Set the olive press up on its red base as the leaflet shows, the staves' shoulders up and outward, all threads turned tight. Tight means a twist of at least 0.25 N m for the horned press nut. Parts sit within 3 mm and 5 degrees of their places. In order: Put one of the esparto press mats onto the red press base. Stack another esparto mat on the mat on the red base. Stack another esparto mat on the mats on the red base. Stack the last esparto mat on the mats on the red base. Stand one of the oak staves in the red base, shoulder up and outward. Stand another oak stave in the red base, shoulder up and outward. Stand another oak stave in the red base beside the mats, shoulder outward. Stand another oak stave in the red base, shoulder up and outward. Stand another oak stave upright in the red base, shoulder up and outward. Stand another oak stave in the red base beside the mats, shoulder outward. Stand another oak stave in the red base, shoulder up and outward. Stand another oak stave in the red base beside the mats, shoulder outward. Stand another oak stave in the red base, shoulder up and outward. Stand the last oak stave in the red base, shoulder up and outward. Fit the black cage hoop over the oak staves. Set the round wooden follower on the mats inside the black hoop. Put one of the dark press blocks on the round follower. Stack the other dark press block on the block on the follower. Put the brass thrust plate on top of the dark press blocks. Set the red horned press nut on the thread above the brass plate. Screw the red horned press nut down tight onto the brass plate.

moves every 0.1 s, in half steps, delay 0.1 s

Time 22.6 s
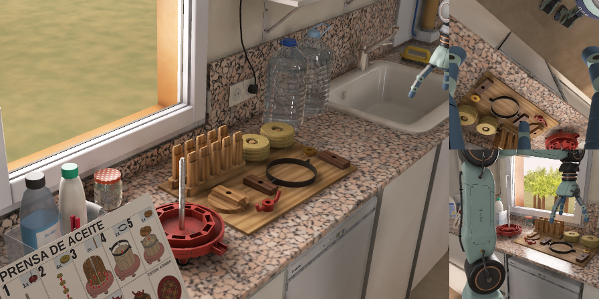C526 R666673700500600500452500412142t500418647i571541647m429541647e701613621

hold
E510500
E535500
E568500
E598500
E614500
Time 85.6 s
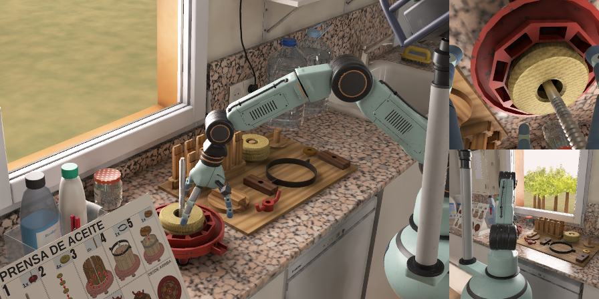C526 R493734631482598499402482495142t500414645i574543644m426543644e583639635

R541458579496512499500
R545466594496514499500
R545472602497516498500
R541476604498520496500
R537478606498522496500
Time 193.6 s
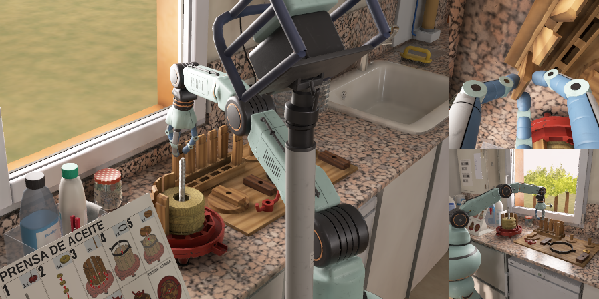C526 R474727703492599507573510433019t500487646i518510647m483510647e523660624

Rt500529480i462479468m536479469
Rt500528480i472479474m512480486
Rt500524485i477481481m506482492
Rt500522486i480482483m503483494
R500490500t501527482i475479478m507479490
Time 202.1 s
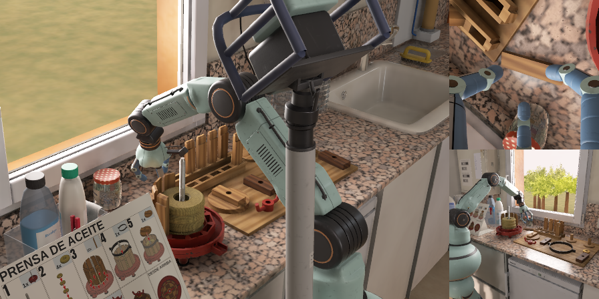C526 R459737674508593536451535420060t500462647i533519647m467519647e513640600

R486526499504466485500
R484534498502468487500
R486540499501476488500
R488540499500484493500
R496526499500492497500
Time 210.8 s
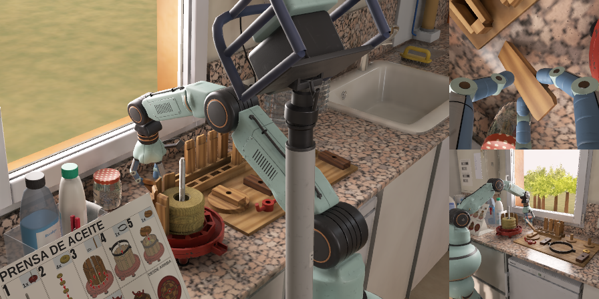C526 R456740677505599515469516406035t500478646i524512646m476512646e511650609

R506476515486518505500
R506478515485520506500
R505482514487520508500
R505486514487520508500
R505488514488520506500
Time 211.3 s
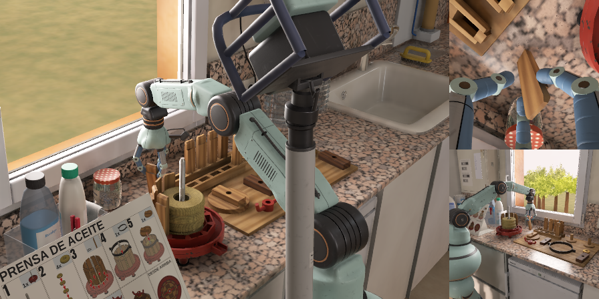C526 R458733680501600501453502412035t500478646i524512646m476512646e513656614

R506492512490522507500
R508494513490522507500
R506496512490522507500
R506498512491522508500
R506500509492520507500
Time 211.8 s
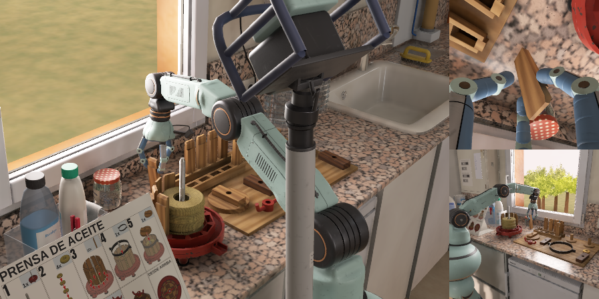C526 R459731683494599492437490423035t500478646i524512646m476512646e515661620

R504500505495512504500
hold
hold
hold
hold
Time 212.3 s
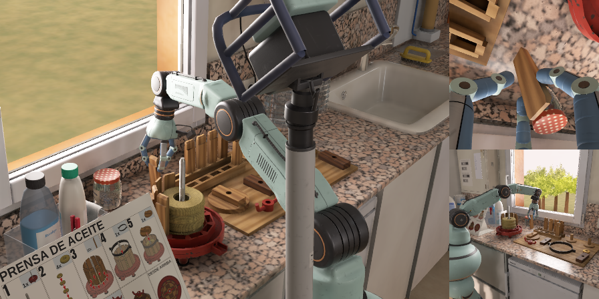C526 R459731685490599489430485430035t500478646i524512646m476512646e516662621

hold
hold
hold
hold
hold
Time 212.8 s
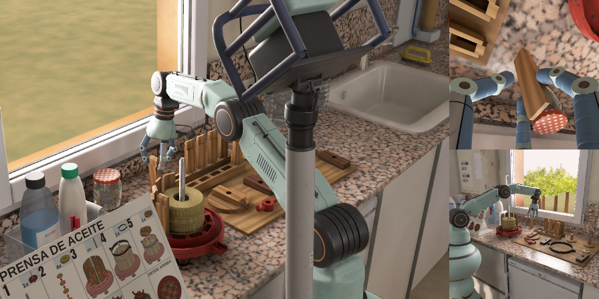C526 R459731685490599489430485430035t500478646i524512646m476512646e516662621

hold
hold
hold
hold
hold
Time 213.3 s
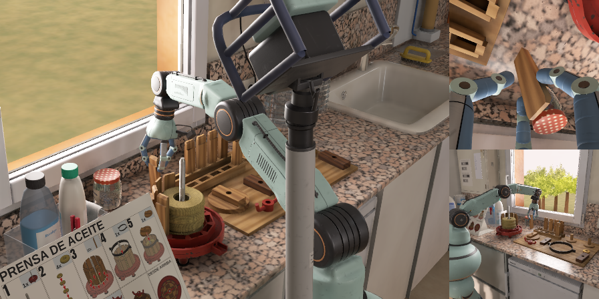C526 R459731685490599489430485430035t500478646i524512646m476512646e516662621

hold
hold
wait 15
R504488495508500493500
R507478488515500486500
R507470483517500483500
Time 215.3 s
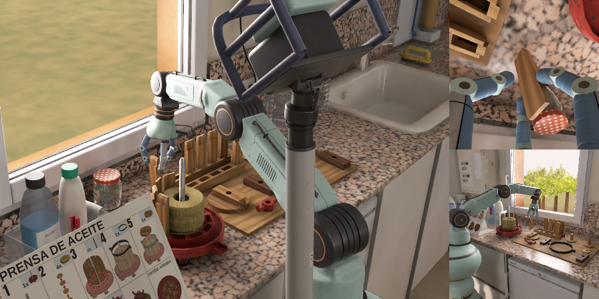C526 R460730685492599491430488430035t500478646i524512646m476512646e516660620

R507470483519500481500
R508472486519500481500
R507472483517500480500
R507472483517500480500
R507472483519500481500
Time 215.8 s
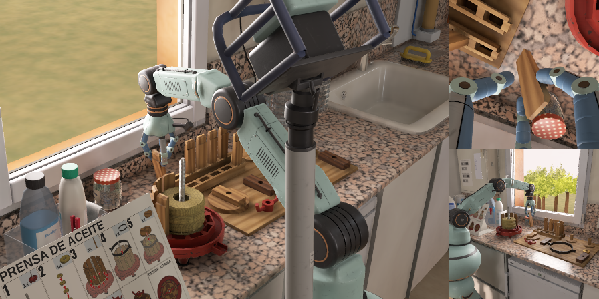C526 R463723681508599508430511430035t500478646i524512646m476512646e514649611

R507474483519500481500
R509472484519500481500
R507474483517500480500
R506474485517500480500
R506474485517500483500
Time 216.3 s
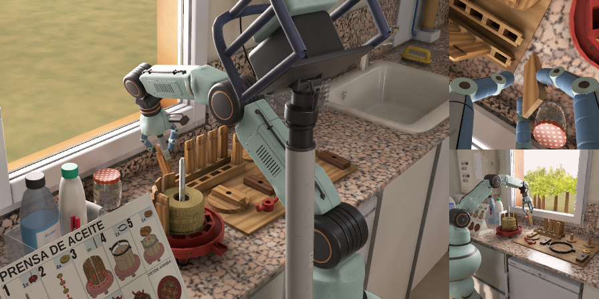C526 R465715677525594524434535433035t500478646i524512646m476512646e512643603

R506476485516500485500
R506486489510502490500
hold
hold
hold
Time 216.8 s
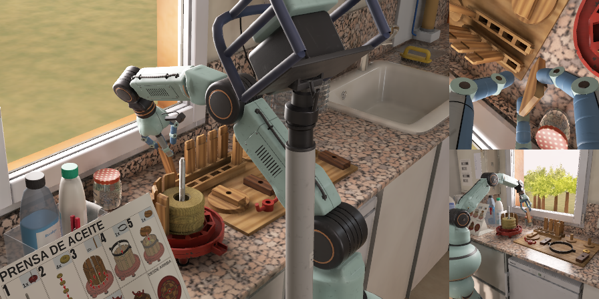C526 R467710674534587534438549439035t500478646i524512646m476512646e511640598

hold
hold
hold
hold
hold
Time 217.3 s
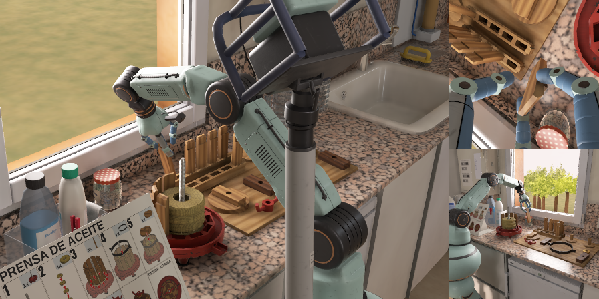C526 R467711674534587534438548438035t500478646i524512646m476512646e511640598

hold
hold
hold
hold
hold
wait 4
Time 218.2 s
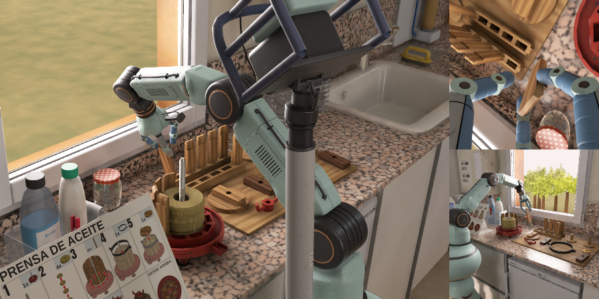C526 R467711674534588534438548438035t500478646i524512646m476512646e511640598

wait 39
R508496493505500494500
R516490485511500488500
R518486479514500485500
R517488477514500485500
R517488480512500487500
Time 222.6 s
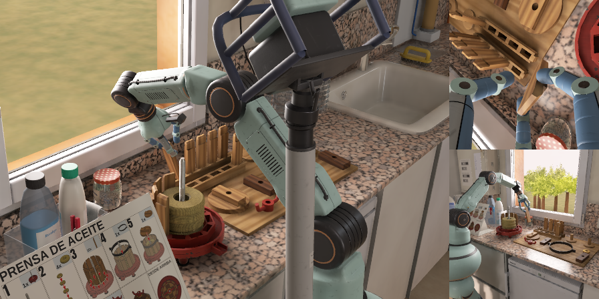C526 R470708671541581541442558442035t500478646i524512646m476512646e511637595

R516490482512500487500
R511492488
R504498495502500497500
hold
hold
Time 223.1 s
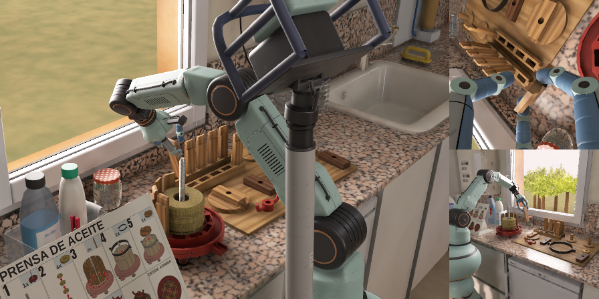C526 R473706668547575546447566447035t500478646i524512646m476512646e512634591

R500500500
hold
hold
hold
hold
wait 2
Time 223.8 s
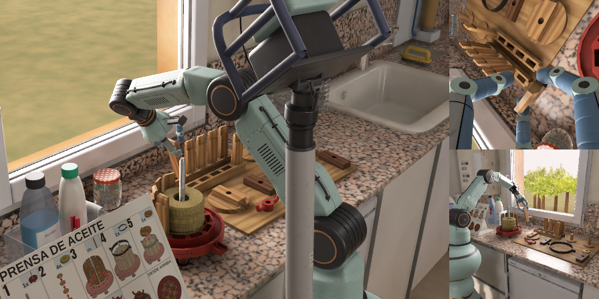C526 R473706668547575546447566447035t500478646i524512646m476512646e512635591

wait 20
R507496490502508507500
R514492481504516515500t500503499i492497498m508497498
R517494477505522521500t500506498i489495496m511495496
R514500481505528524500
R512502484507530525500
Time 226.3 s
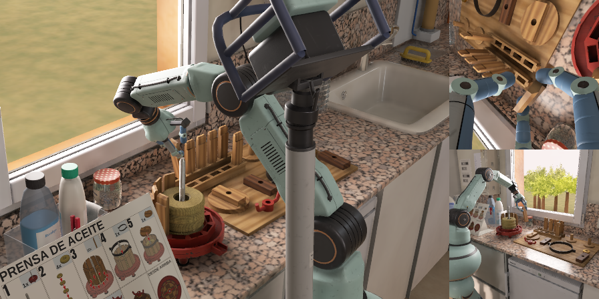C526 R476706665544578543436562454032t500480645i523511646m476511646e515631589

R511502486505530524500
R510502487503530522500
R508502489503530522500
R507502490503530522500
R506502492503532522500
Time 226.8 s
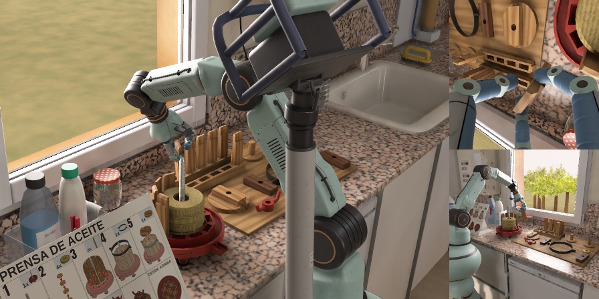C526 R478707661537586536414547478029t500483644i523509646m477510646e520627588

R508502493502532521500
R505500494500532520500
R505500494500534520500
R506502495501534518500
R508502493501534518500
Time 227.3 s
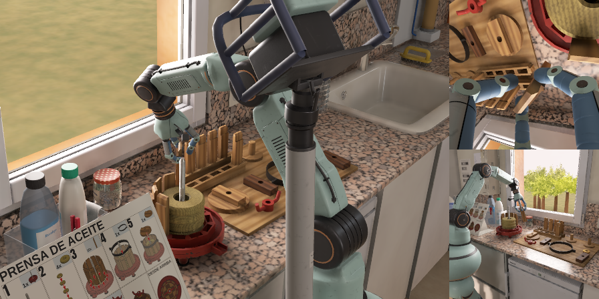C526 R479707659530592527404529507028t500483644i523509646m477510646e524624588

R505500494500534517500
R505500494498532516500
R504502495498532516500
R504502495498534516500
R506500495497536518500
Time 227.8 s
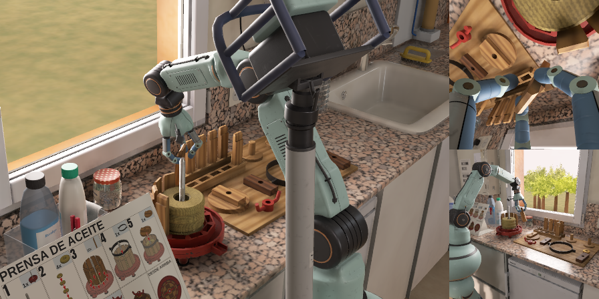C526 R481708657522596519408514537028t500483644i523509646m477510646e527622588

R506500495495536516500
R505500496495536514500
R504502495496536512500
R504502495496534512500
R505502494493536512500
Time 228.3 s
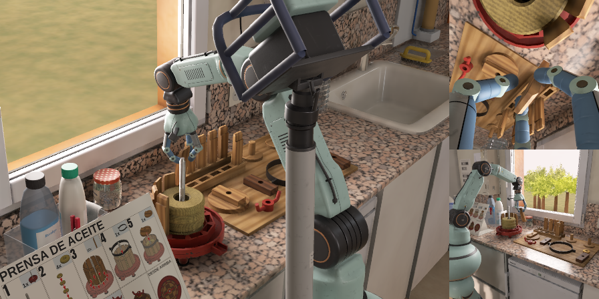C526 R482708655513599509425504566028t500483644i523509646m477509646e530621589

R506500495493536512500
R505500496493534510500
R505500496493536510500
R504500495490536510500
R505500494490536510500
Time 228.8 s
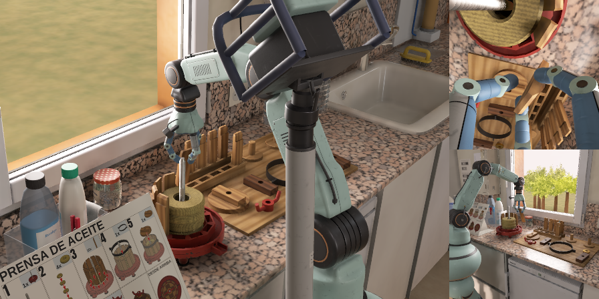C526 R483709654505600500450502587028t500483644i523509646m477509646e533620590

R506502495491536508500
R505502494490536507500
R505500494488536506500
R506500495488536506500
R508502493488536506500
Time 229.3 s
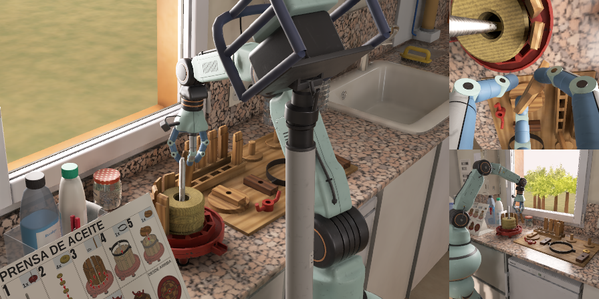C526 R484709652496599491482508598028t500483644i523509646m477509646e535620591

R506502492488536503500
R506500492488534503500
R506502492485534504500
R509502492485534504500
R508502489484536501500
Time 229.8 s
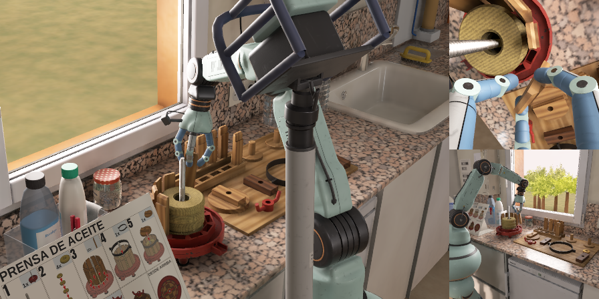C526 R485709649487597482514520597028t500483644i523509646m477509646e538620592

R508502489484534501500
R510504487484534501500
R512504484483534500500
R514506481483532500500
R515512479486528499500
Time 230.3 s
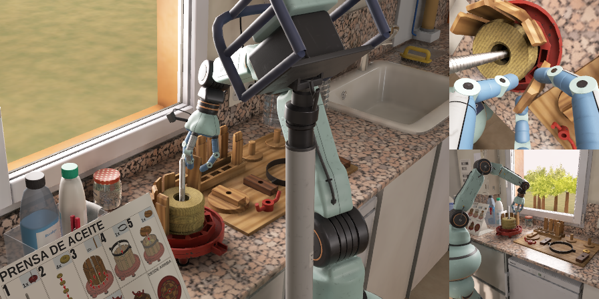C526 R488710646479594473544534583028t500483644i523509646m477509646e540619592

R513516480488522499500
R508512489493512500500
R502504497
hold
hold
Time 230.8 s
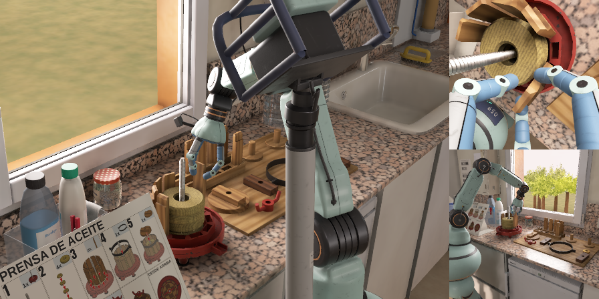C526 R490713642474591469557541571028t500483644i523509646m477509646e542618592

R502510501501502498500
R503516502504502495500
R503512502
hold
hold
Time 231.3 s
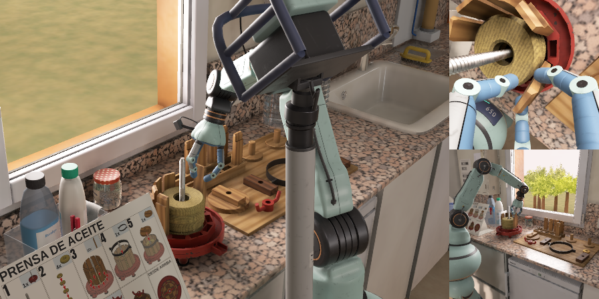C526 R491715642476592470558538571028t500483644i523509646m477509646e542618592

hold
R502502501
R503504502
R504504505
R504504505
hold
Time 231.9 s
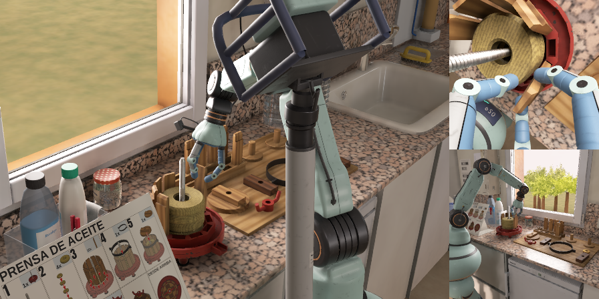C526 R491716643476592470558538571028t500483644i523509646m477509646e542619592

hold
hold
R498504499
R498510499
R498512499
R498510499
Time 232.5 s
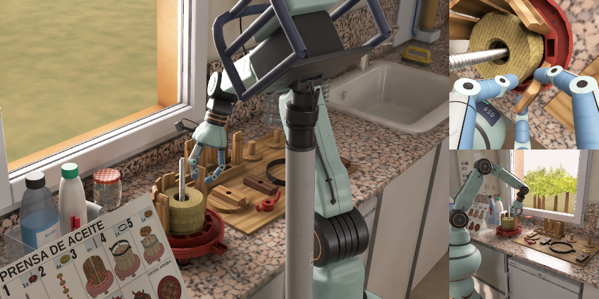C526 R491717643476592470558538572028t500483644i523509646m477509646e541619593

R498508496
R496508495
R497510498
R498514499
R500518500
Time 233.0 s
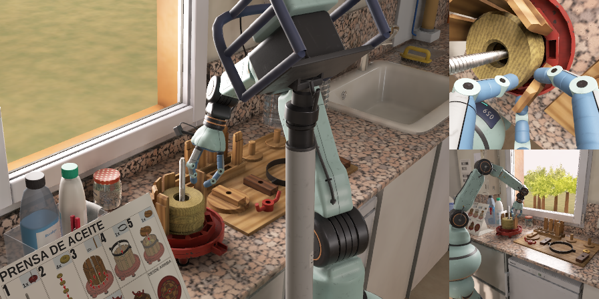C526 R491720642476592470558538572028t500483644i523509646m477509646e541620594

R500518500
R500512500
hold
hold
hold
Rt500496501i494500498m506500498
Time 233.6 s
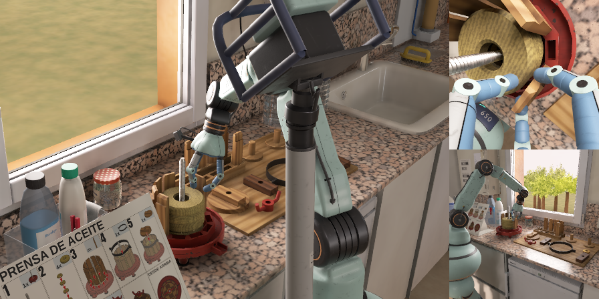C526 R491723642476592470558538572028t500483644i523509645m477509645e540620595

Rt500488502i502505500m499505500
Rt500483503i507508501m493508501
Rt500486502i507508501m493508501
Ri506506501m494506501
Ri503503500m497502500
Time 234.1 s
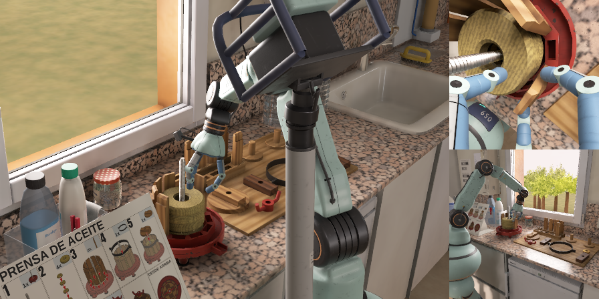C526 R491723642476592470558538572050t500467647i529516646m471516646e540620595

Ri501501500m499501500
R500496500
R500482500
R500468500
R500458500
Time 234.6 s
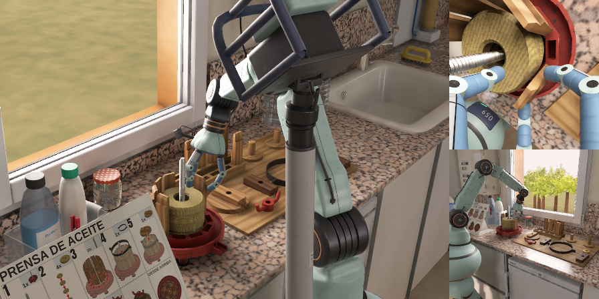C526 R491721642476592470558538572054t500465647i531518646m469518646e540620594

R500452500
R500454500
R500462500
R500478500
hold
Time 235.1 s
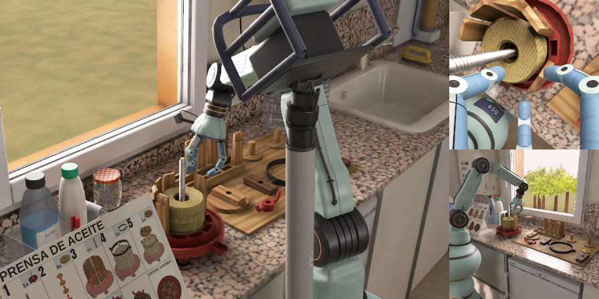C526 R491710642476592470558538572054t500465647i531518646m469518646e542617590

hold
R500500500
hold
hold
hold
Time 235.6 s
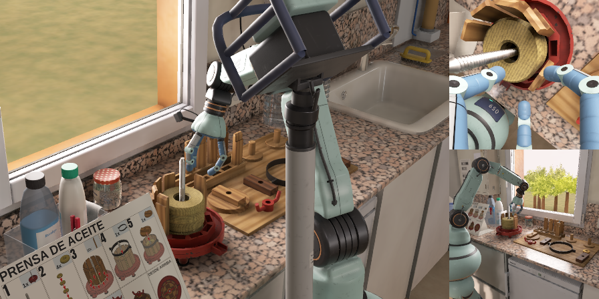C526 R491709642476592470558538571054t500465647i531518646m469518646e543617590

hold
hold
hold
R499498524500504497500t500505500i496498500m504498500
R499496552501508496500
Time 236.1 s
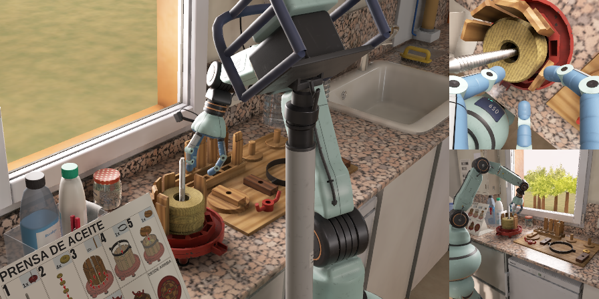C526 R491709643476592470559538571054t500465647i531518646m469518646e543617590

R497494575500516493500t500505500i496498500m504498500
R495494584502526491500t500503500i496498500m504498500
R495496574504530488500t500503499i497498499m503498499
R496500559505534486500t500506498i493496498m507496498
R496502546505534486500t500501500i499499500m501499500
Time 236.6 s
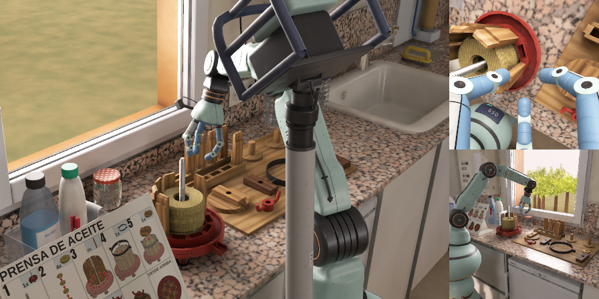C526 R490708662479595476575532558041t500472646i525515646m475515646e539624601

R494504538504534488500t500503499i496497499m504497499
R495508534506534489500t500497501i502501501m498501501
R495508531506536489500m498501501
R496506529504536491500
R494508528506534492500
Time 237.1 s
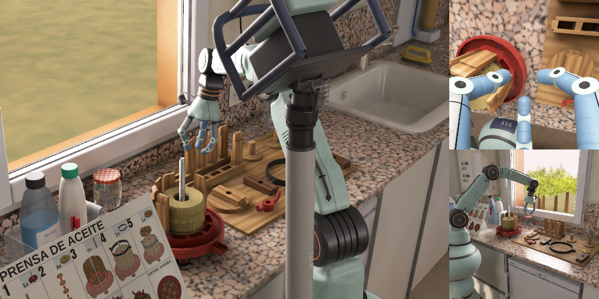C526 R488709672483598486593521531038t500473646i523513646m477513646e537628605

R494508528506534492500
R494508525506536492500
R494510525508536493500
R494508525508536493500
R494508528506536495500
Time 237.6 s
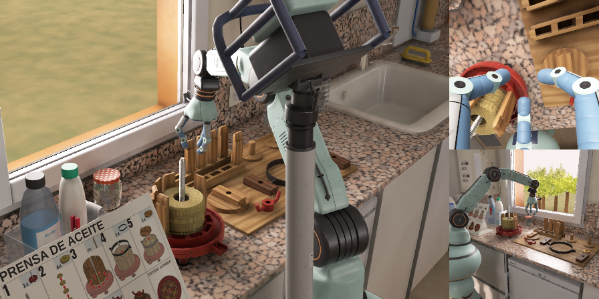C526 R487712680487599496599513499040t500472646i524514646m476514646e535631607

R494508528508534496500
R495508531508534496500
R493508532508536496500
R492508534508536499500
R491508538508536499500
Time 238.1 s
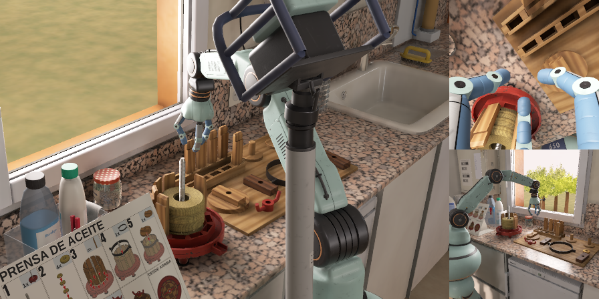C526 R485714688491599506594510468040t500472646i524514646m476514646e532634609

R492508544508536499500
R492508551510534500500
R490508567510534500500
R491510580509532502500
R492520571506522502500
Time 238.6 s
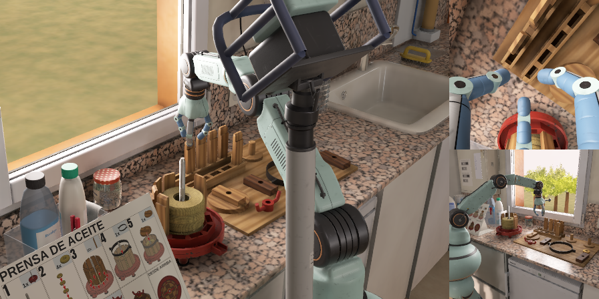C526 R483716703496599516579513440040t500472646i524514646m476514646e528643616

R496524549504512501500
R500518527504506501500
hold
hold
R500498500500500500500
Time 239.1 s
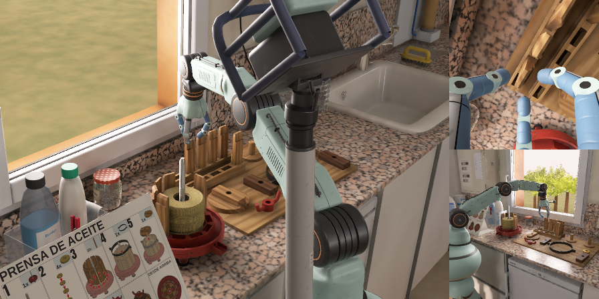C526 R482720713496598520573516433040t500472646i524514646m476514646e526656624

hold
hold
R498520499
R498536499501498498500
R500538500
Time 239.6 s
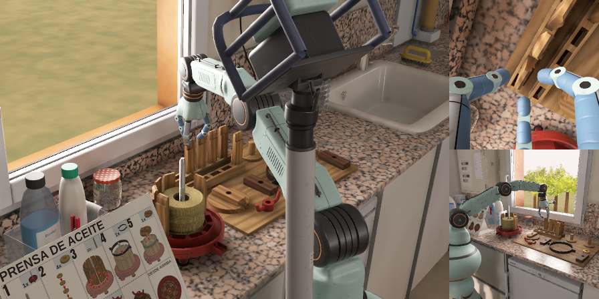C526 R482722713496598520573516434040t500472646i524514646m476514646e526656624

R500530500500500500500
R500516500
R500506500
R500500500
Rt500504500i497498500m504498500
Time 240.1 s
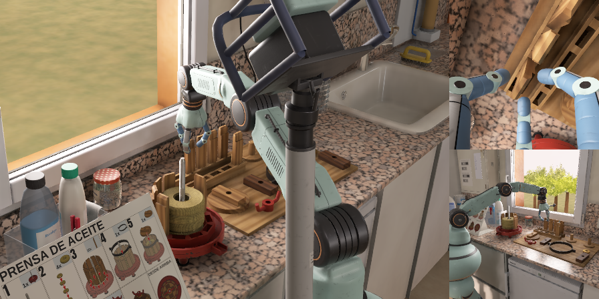C526 R482728713497598520573516434040t500472646i524514646m476514646e526657624

hold
Rt500504500i497498500m504498500
Rt500504500i497498500m504498500
Rt500504500i497498500m504498500
Rt500504500i497498500m504498500
